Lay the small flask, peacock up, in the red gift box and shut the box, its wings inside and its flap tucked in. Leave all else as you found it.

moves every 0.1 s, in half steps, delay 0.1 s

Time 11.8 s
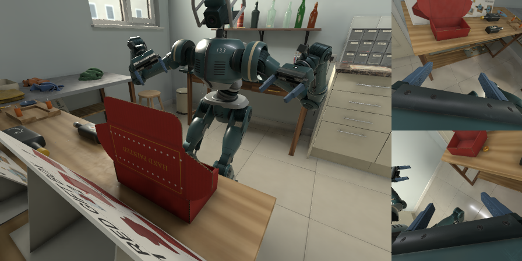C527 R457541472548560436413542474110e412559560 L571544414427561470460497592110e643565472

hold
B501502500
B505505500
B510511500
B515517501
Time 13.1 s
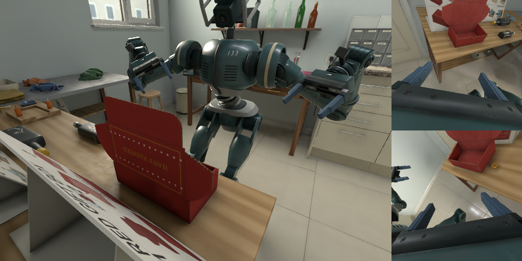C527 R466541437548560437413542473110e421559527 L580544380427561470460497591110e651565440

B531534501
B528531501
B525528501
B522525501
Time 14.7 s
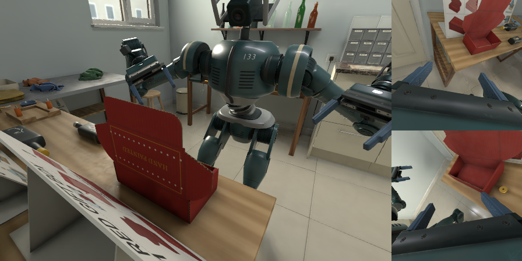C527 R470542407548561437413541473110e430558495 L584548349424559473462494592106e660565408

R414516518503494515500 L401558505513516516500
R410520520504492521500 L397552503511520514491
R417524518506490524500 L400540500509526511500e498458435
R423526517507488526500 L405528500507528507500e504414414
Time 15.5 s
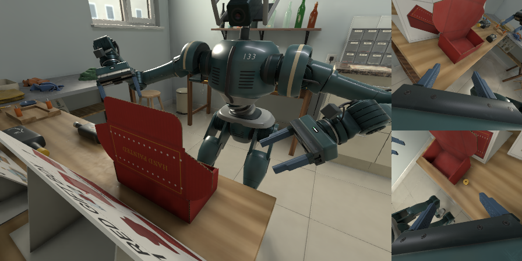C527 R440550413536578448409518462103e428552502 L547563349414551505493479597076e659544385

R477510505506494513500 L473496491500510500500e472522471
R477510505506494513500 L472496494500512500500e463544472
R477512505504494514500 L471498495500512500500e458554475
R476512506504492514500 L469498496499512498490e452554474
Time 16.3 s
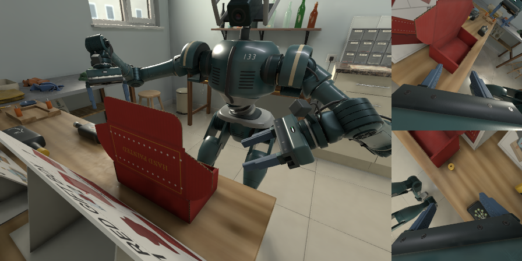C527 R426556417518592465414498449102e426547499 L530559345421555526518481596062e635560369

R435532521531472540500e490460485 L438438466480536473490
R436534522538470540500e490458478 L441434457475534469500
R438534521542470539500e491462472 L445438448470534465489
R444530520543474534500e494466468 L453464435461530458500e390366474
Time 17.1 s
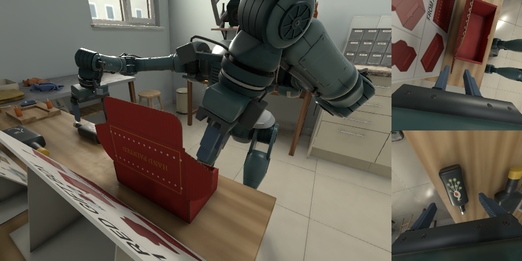C527 R402569425474595517444499417100e423531490 L509543323475595519554498584033e580523351

hold
hold
L502502499500500500500
hold
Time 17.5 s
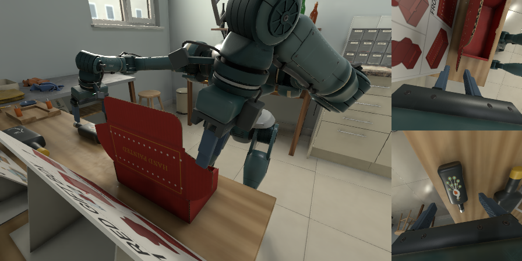C527 R401569425471594519445500416100e423530489 L509544321478597514554500584033e578521352

R498502501500500500496
R495514503
R491530508500500500496
R485546514
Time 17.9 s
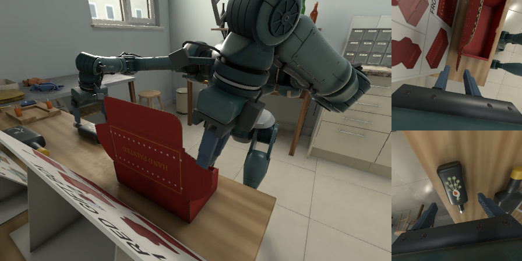C527 R400571426471594519445500416092e423530489 L509544320478597514554500584033e578521352

R482556516
R483556514
R484550513
R488546510
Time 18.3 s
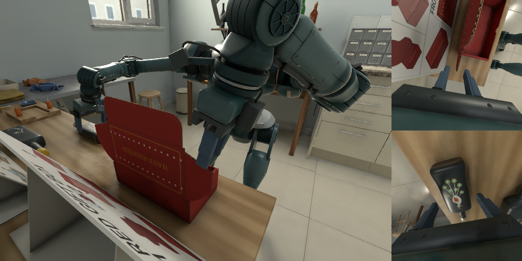C527 R397583429471594519445500416092e423534493 L509544320478597514554500584033e578521352

R488542508
R490532507
R493520504
R497510502
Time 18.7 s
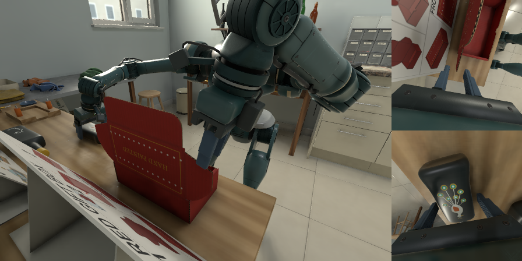C527 R394591431471594519445500416092e423536494 L509544320478597514554500584033e578521352

hold
hold
R500500500500500500460
R500500500500500500460
R500500500500500500460
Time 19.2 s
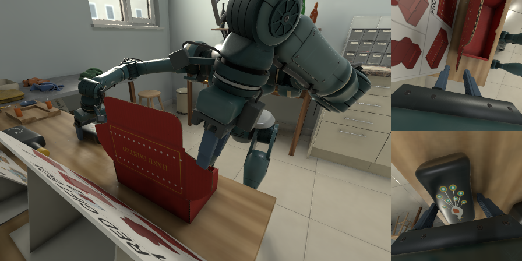C527 R394592431471594519445500416090e423536494 L509544320478597514554500584033e578521352

R502500499500500500460
R502498499500500500460
R500500500500500500490
R500500500500500500490
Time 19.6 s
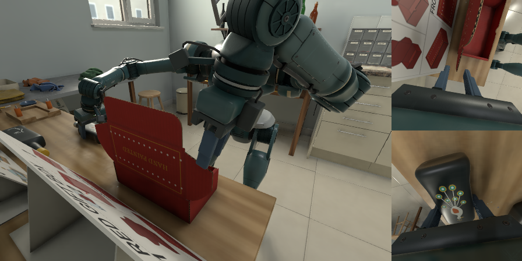C527 R394592431471594519445500416067e423536494 L509544320478597514554500584033e578521352

R500500500500500500490
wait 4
R500484500
R500466500
R503440498 L500500500
R510422493
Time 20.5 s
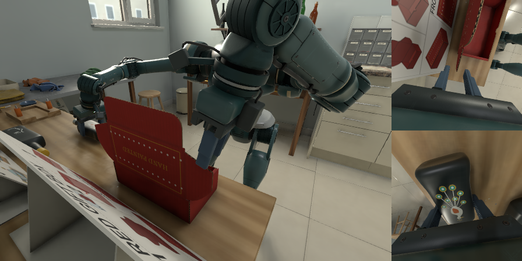C527 R394587431471594519445500416067e423535494 L509545320478597514554500584033e578521352

R534424475
R564438456e497480459
R586456442e498468442
R595468436e502454437 Le500500500
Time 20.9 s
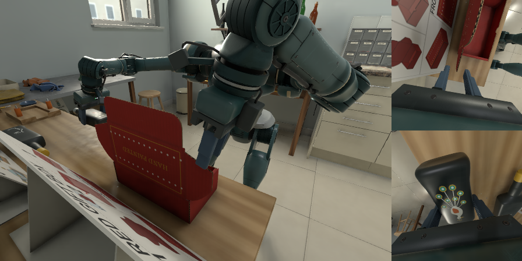C527 R404572424471594519445500416067e423531490 L509545320478597514554500584033e578521352

R598474434e508444431
R600478433e514436426
R600482433e523434421
R597484430e533436414
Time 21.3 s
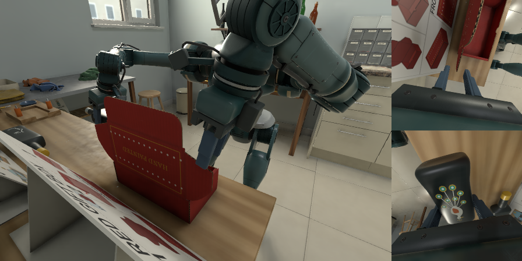C527 R426567410471594519445500416067e424519474 L509545320478597514554500584033e577521352

R595488426e542444411
R594492425e547468410
R593496423e551488410
R592502421
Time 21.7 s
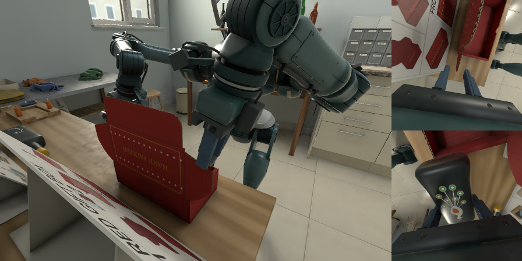C527 R447565393471594519445500416067e433508455 L509545320478597514554500584033e577521352

R592504421
R592504421 L500500500
R591504420
R589504421
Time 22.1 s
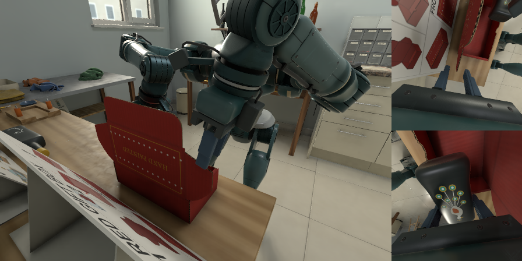C527 R467566376472594520445501416067e448509435 L509545320478597514554500584033e577521352

R584504427
R574504433498500501500
R552502452
R529502472
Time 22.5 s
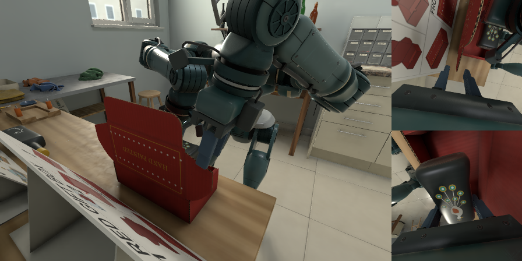C527 R485567361471594520445501417067e469512420 L509545320478597514554500584033e577521352

R510500486
hold
R500498500
hold
hold
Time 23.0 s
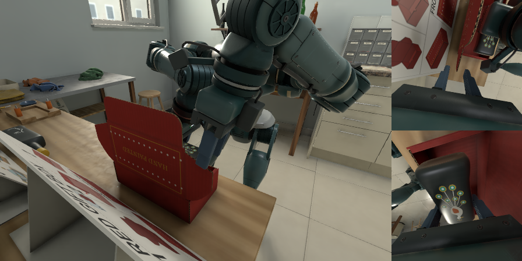C527 R488567358471594519445500417067e475514417 L509544320478597514554500584033e577521352

hold
R494514499
R492532498
R492548498
R495558496
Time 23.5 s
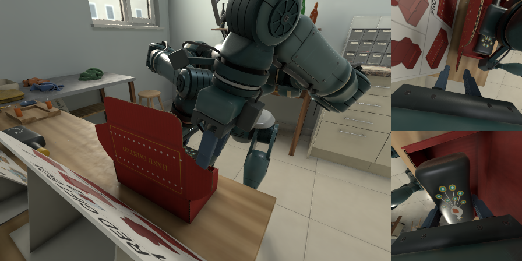C527 R487571358471594519445500417067e475515417 L509545320478597514554500584033e577521352

R495562496
R498562497
R499550498
R502536499
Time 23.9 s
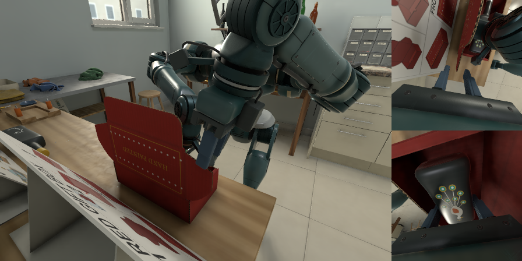C527 R485584357471594519445500417067e475523416 L509545320478597514554500584033e578521352

R502524499
R500516500500500500512
R500508500
hold
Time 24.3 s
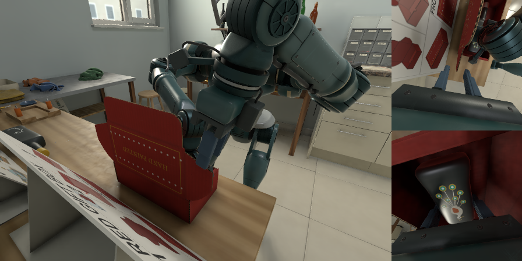C527 R485591357471594519445500417073e476526416 L509545320478597514554500584033e578521352

hold
hold
hold
R500480500
R501458502
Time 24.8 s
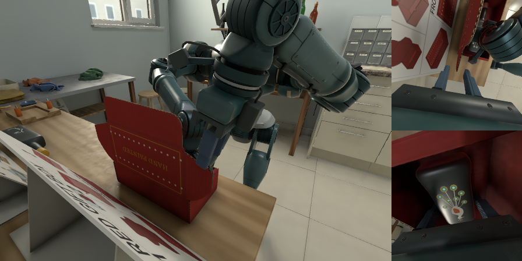C527 R486591357471594519445500417079e476527416 L509545320478597514554500584033e578521352

R501432502
R499416503499500498497
R491406508497500495500
R480406517496500491494
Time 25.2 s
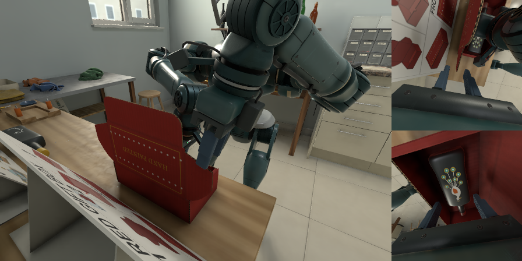C527 R486575358472594518445500416076e474519417 L509545320478597514554500584033e578521352

R462416529491500482500
R443428541483500473492
R430438550478502466500
R425446553476502463491
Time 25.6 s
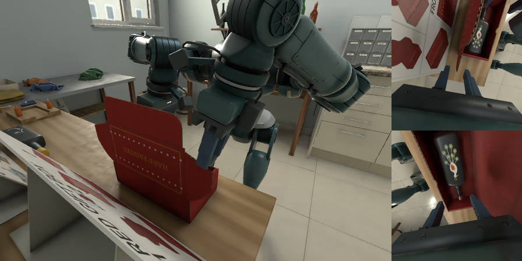C527 R476557365487599508445499416062e458509427 L509545320478597514554500584033e578521352

R422448553478502462500
R421452547479500464490
R415462524482500471500
R411474498487500480492
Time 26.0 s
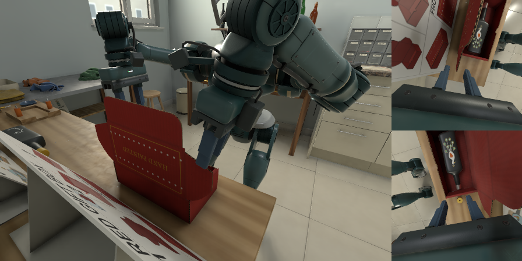C527 R459546376514599490445500417044e436510450 L509544320478597514554500584033e578521352

R415488472494500487500
R427500457498500494497
R446504461500500500500
R465504475
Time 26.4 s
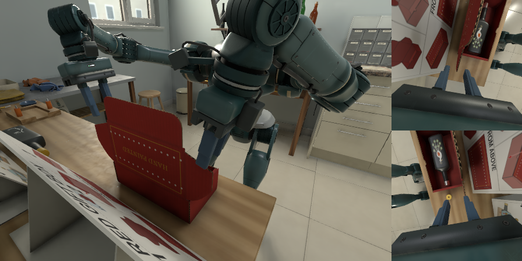C527 R441543369523596486445501417033e435511450 L509545320478597514554500584033e578521352

R482502488
hold
hold
hold
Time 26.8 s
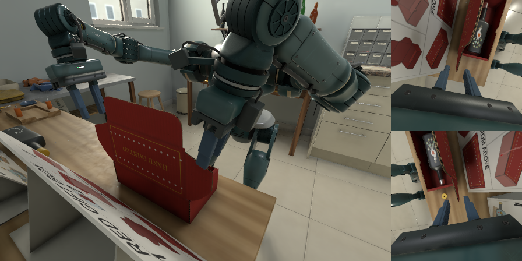C527 R438544367522597486445500417033e438511446 L509544320478597514554500584033e578521352

R504518495500500500496 L496516505500500500496
R506536491500500500493 L492536510500502500493
R510550489 L490552511
R512554490e497518499 L490554511
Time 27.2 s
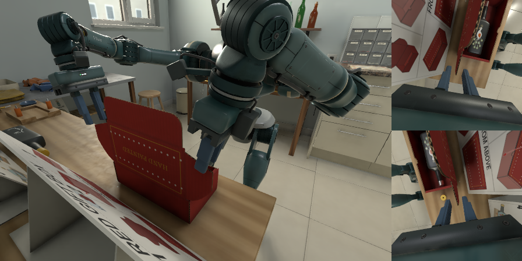C527 R439549366522597486445500417026e437513446 L508550322479597514555500583026e578524352

R509548492 L491546508
R506534494 L493534507
R503516498 L496518505
hold
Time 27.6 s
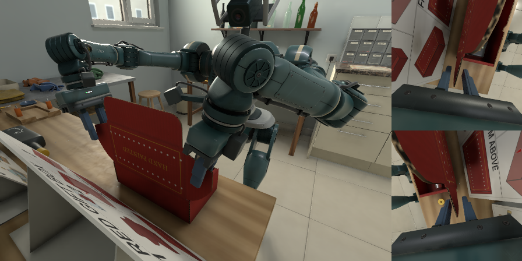C527 R441558364522597486445500417026e437517445 L506559324479597514555500583026e579530352

R500500500
R500500500500500500474 L499500498500500500474
hold
L500500500
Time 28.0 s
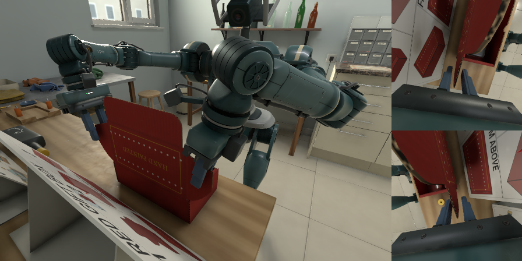C527 R441558364522597486445500417019e437517445 L506559323479597514555500584017e579530352

R500500500
hold
hold
hold
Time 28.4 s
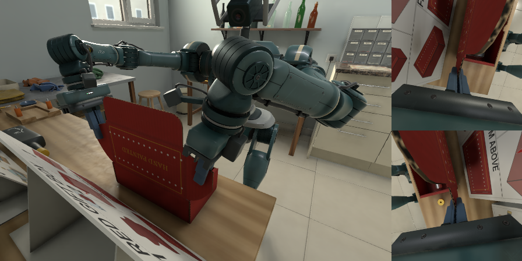C527 R441558364521597485445499417002e437517446 L506559324479597515555499584002e579530352

hold
R501500502502506499500 L501500502498494501500
R503500505502514499500 L502500503498488501500
R505500508502526499500 L503500508499476503500
R508500509502538499500 L505500511499462503500
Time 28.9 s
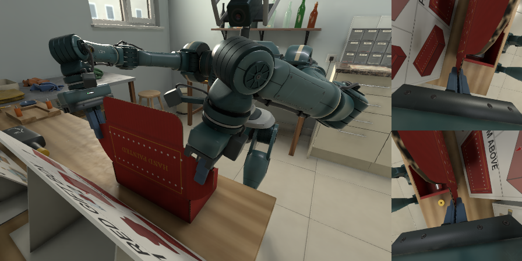C527 R441558364520597484441499419002e436517447 L507559324478597513551499586002e580530352

R512500511502550499500 L505500516499450503500
R515500512502560499500 L503500519499442503500
R518500512503568498500 L500500522501434502500
R521500510503572498500 L498500523501428502500
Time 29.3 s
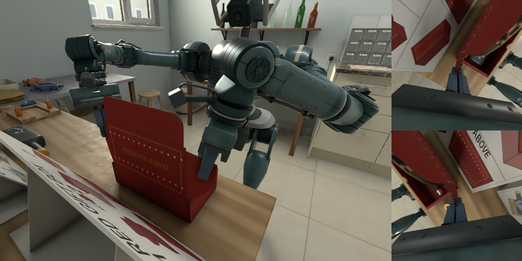C527 R443558367513596477416498446002e432516453 L508559327475597504517500599002e586533351

R523500506504572500500 L496500524499428503500
R524500504504572500500 L494500523499428503500
R525500503502572499500 L491500523498430504500
R524502501500570500500 L488502522496432505500
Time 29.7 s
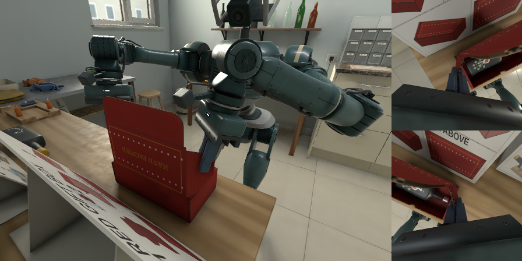C527 R448558368500596473400499497002e431513456 L507559332477597491463500593002e588534351

R524504501495562503500 L490504521492438510500
R524506504489554505500 L493506522487446513500
R522510507480542510500e500486504 L496510524480460520500
R518514512474528515500 L502514522473474525500
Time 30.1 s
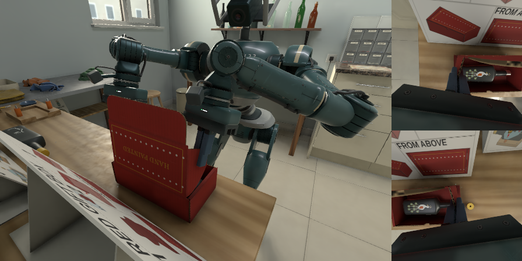C527 R453559368484594469410499544002e433511455 L506560336480595475424501565002e586536351

R515520516470512520500 L507520522467488526500
R512524518468504523500 L509524521464498528500
R512528518466502525500 L510526520461502528500
R511530517466500525500 L510528520462502527500
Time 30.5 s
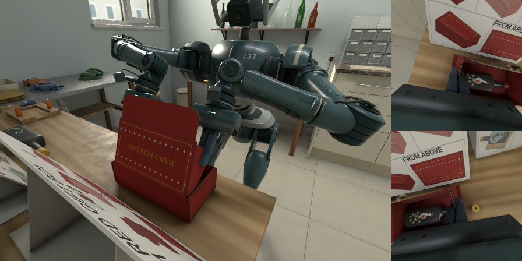C527 R456562372466579449417501555002e430511460 L507563341468580450416501554002e594542351

R509528513472500523500 L506526517467502526500
R505522508479500519500 L504520514475504521524
R504514502489500509500e503510491 L502512511486504511500
hold
